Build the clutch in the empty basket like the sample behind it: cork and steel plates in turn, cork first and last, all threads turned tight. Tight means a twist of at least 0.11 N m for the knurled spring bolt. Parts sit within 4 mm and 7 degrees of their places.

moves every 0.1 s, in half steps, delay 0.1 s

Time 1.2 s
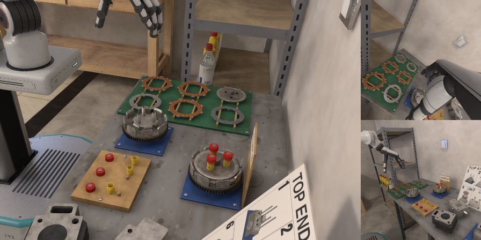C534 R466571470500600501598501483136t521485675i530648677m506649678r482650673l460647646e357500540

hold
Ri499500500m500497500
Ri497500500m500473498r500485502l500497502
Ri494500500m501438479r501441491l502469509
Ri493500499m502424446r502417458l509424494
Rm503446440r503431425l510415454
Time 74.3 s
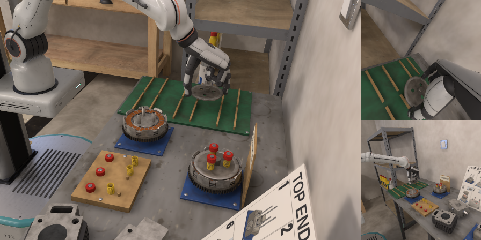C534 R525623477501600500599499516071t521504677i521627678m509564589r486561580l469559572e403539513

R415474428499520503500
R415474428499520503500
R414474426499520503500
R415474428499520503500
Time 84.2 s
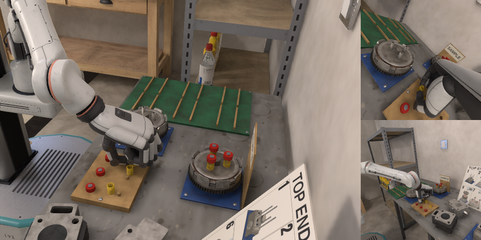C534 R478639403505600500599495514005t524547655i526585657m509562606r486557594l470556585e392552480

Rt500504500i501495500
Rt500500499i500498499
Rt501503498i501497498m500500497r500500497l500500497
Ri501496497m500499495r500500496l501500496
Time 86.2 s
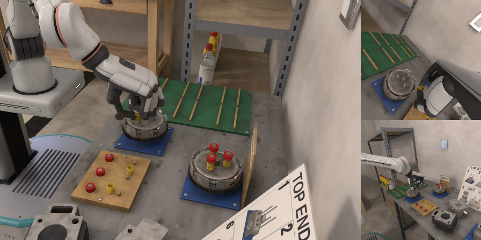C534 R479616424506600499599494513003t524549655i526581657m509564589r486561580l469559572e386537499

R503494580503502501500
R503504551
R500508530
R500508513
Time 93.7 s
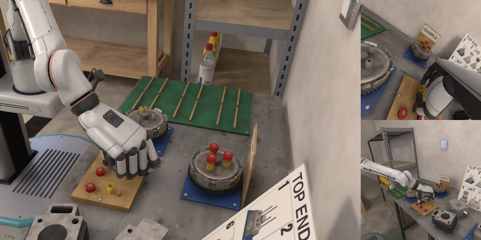C534 R476638394505600498592494462016t524540655i525593656m509562605r486558594l470555585e389545487

hold
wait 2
Rt500503500i500497500
Rt500505500i500495500
Ri500495500
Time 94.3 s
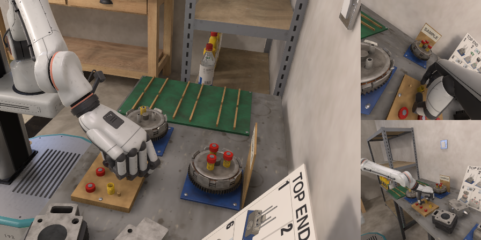C534 R476639394505600498592494462016t524540655i525593656m509562605r486558594l470555585e389545487

Rt500503500i500495500
Rt500502500i501495500
Rt500502500i501495500
Rt500503500i501495500
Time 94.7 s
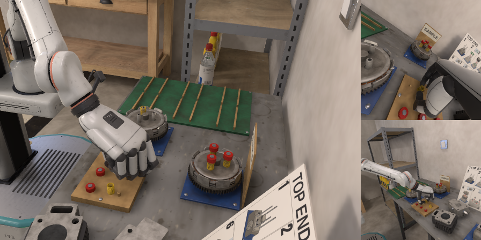C534 R476639394505600498592494462007t525546655i525586657m509562605r486558594l470555585e389545487

Rt500503500i500495500
Rt500500499i500499500
Rt500501499i500498499m500500499r500500499l500500499
Rt501504498i501496498m500499495r500500496l500500497
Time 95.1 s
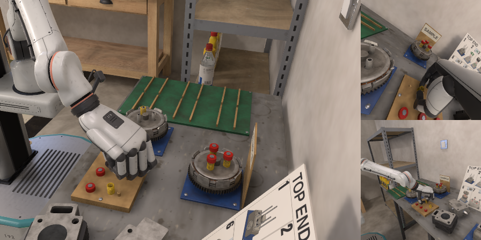C534 R476639394505600498592494462004t524547655i526582657m509562605r486558594l470555585e389545487

Rl501501496
Rt501505498i501495498m500500495r500500496l501501496
Rm500500495r500500496l501501496
Rr500500496
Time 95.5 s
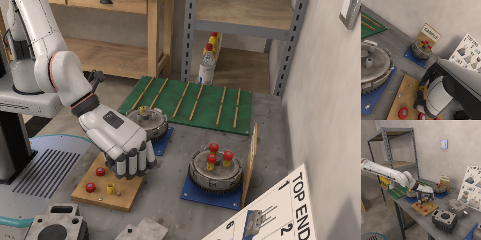C534 R476639394505600498592494462002t525548654i526581657m509562600r486557590l470556581e389545487

R498496501m500500496r500501496l500501497
R498492501m500500496r500501496l500501497
R499490503
R499484503m500500496r499501496l500501497
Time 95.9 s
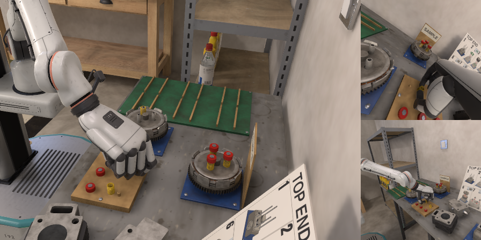C534 R476638394505600498592494462002t525548654i526581657m509562594r486558585l470557576e389545487

R500468504
R499450507m500501497r499501497l500501498
R500428525500506500500
R502418545500512500500m500502499r500502498l500501499
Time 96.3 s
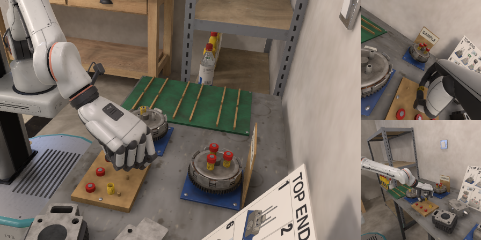C534 R476632395505600498592494462002t525548654i526581657m509562590r486559581l469559573e388543489

R503422573500518500500
R503442594500522500500
R505462606500526500500
R504476607501526502500
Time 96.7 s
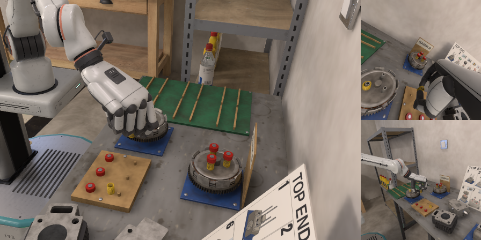C534 R476617409506600497587493451003t525548654i526581657m509564589r486561579l469560572e383533504

R504488596501524502500
R505496579501520502500
R502506554501512502500
R500510530501506502500
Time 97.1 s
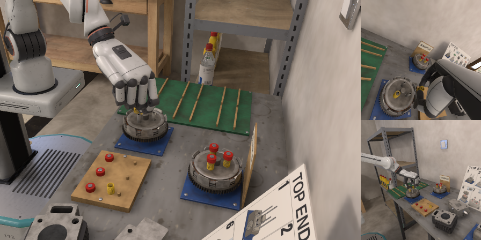C534 R477614428505600496576493435003t525548654i526581657m509564589r486561579l469560572e375527521

R500510513
R501506506
hold
R498500501
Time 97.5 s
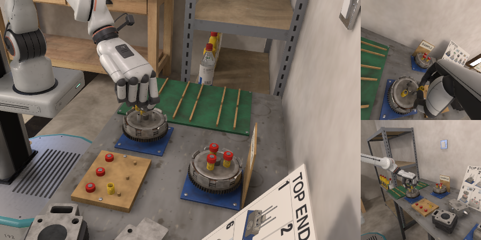C534 R477616432505600495574494433003t525548654i526581657m509564589r486561579l469560572e374527522

hold
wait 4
R500500500
R500504500
R500508500
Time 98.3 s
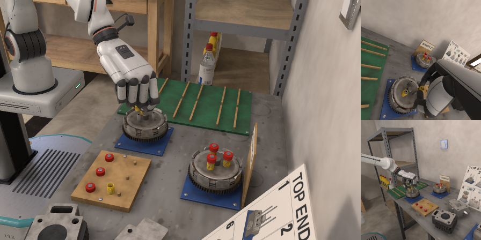C534 R477616432504600496574494433003t525548654i526581657m509564589r486561579l469560572e374527522

R498510501
R498510501
R498510501
R498510501
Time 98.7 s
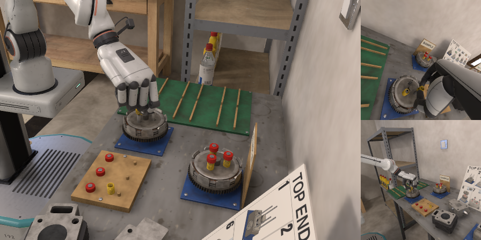C534 R477619432504600496574494433003t525548654i526581657m509564589r486561579l469560572e375527522

R498510501
R498510501
R498510501
R498510501
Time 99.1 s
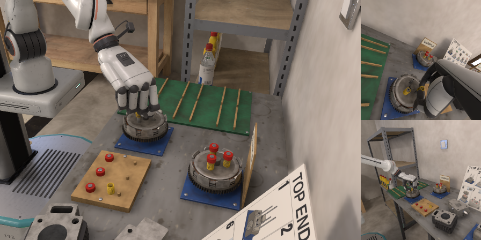C534 R477621432504600496574494433003t525548654i526581657m509564589r486561579l469560572e375527521

R498510501
R498510501
R498510501
R498510501
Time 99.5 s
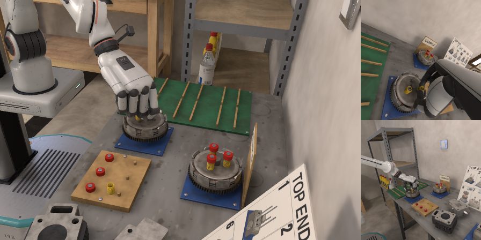C534 R477624432504600496574494433003t525548654i526581657m509564589r486561579l469560572e376527521

R498508501
hold
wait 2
Rt500502500i500497499
Rt500501500i500499500
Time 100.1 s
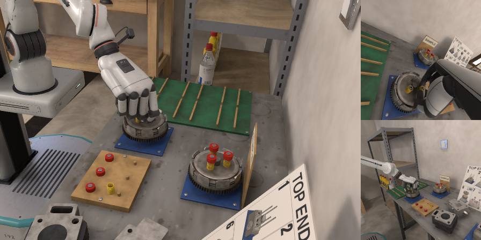C534 R477625432504600496574494433003t525548654i526581657m509564589r486561579l469560572e376528520

Rt500499500i500501500
Rt500498500i500502500
Rt500498499i500502499
Rt500497499i500503499
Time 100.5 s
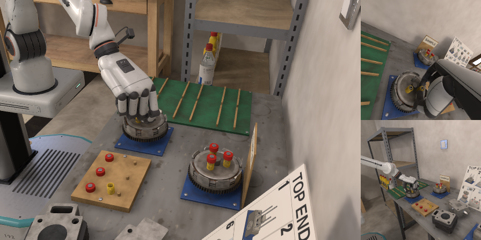C534 R477625432504600496574494433006t524546655i526583657m509564589r486561579l469560572e376528520

Rt500497500i499506500m500499505r500498503l500499502
Rt500499500m500498510r500497509l501497507
Rm500497511r500499507l501498505
Rm499500508r500499504l501498507
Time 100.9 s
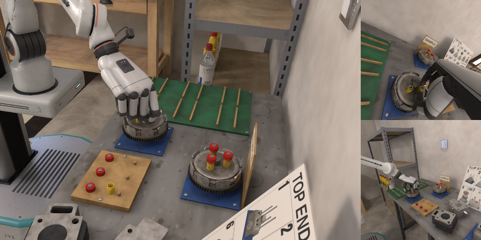C534 R477625432504600496574494433011t524544654i525589657m509562597r486558585l469557577e376528520

Rt500500501m499500506r500500503l500500504
Rl500500502
Rm500500503r500500503l501500502
Rr500500503l501500502
Rr500500503
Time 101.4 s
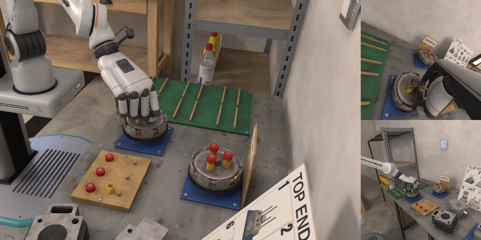C534 R477625432504600496574494433011t524544655i525590657m509561604r486558590l469557582e376528520

R500490500t500496500i499503500r500500503l500499502
R499476498500502500500r500499502
R497458486500506500500
R492444464500512500500l501500500
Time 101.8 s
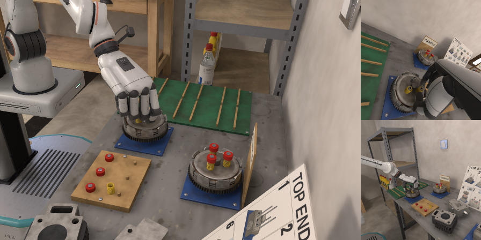C534 R477623432504600496574494433015t524541655i524592657m509562605r486557593l469556585e376528521

R485448435500520500500
R479468411500528500500
R477490399500532500500
R476500393500534500500
